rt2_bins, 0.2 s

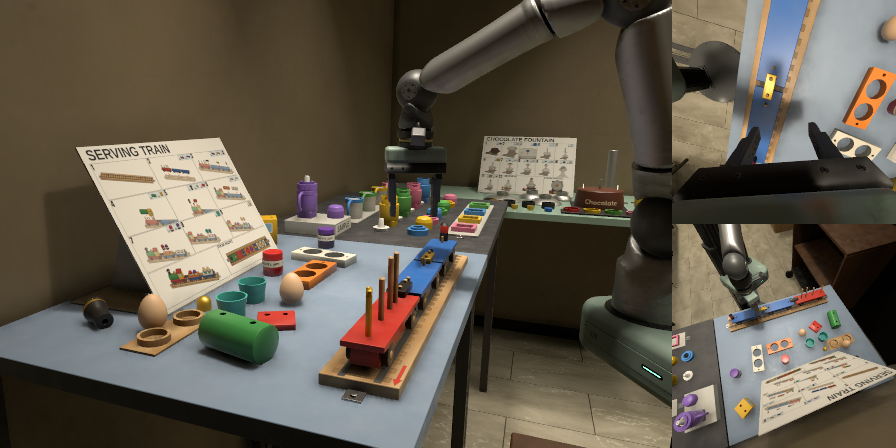R 430 -194 141, -1 0 -100, 98 -18 -1, 68. Camera 742 759 318, -16 -97 -20, -99 16 1

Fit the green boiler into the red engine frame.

0 159 156 126 127 129 153 96
